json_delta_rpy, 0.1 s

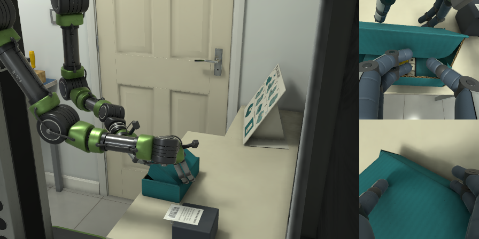R 627 -12 868, 20 56 -81, 45 -78 -43, 92, tips 0 -55 146, 12 54 147, -12 54 147. L 509 -37 886, 85 -5 -53, -6 -100 0, 20, tips 0 19 145, 12 -18 146, -12 -17 146. Base. Camera 968 -1191 1563, -27 88 -39, 95 30 1

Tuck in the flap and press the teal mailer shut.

{"right": {"position": {"x": -0.7, "y": 1.0, "z": -1.1}, "rotation": {"roll": -1.4, "pitch": -1.2, "yaw": 1.6}, "grip": 0.70, "middle": {"middle_x": 0.0, "middle_y": 1.2, "middle_z": 0.1}}, "left": {"position": {"x": -4.6, "y": 0.3, "z": -4.6}, "rotation": {"roll": 0.4, "pitch": 2.6, "yaw": 0.5}, "grip": 0.16}}
